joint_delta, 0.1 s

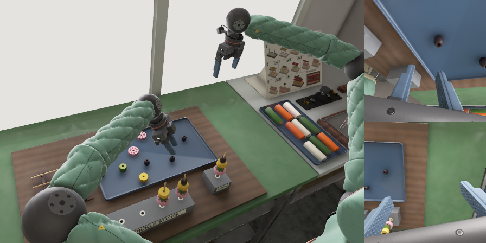R joints 131 50 -112 95 -64 98 -138, 762 -338 1197, 0 0 -100, 0 -100 0, 110. L joints 113 29 -111 99 139 -73 95, 698 -17 995, -39 -31 -87, 62 -78 0, 36. Torso joints 543. Base. Camera 208 533 1809, 48 -56 -67, -68 -72 12

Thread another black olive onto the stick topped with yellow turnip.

R501500500500501500500500 L480443506443502509500500 B500500500
